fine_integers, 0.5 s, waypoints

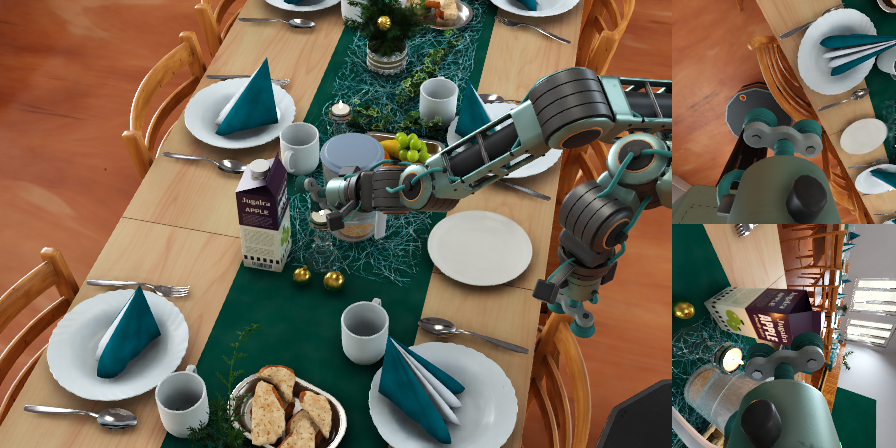R 638 -599 220, 41 -78 -47, 41 -31 86, 40. L 524 -76 360, 0 0 -100, 0 -100 0, 40. Camera 1214 495 1390, -35 -61 -71, -86 51 -1
63804,-59878,22041,19392,7154,1636,4000,52431,-7560,36017,31405,10,-6,4000

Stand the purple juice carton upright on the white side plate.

65042,-59761,21280,19399,6065,2746,4000,52409,-7577,36027,31406,9,-8,4000
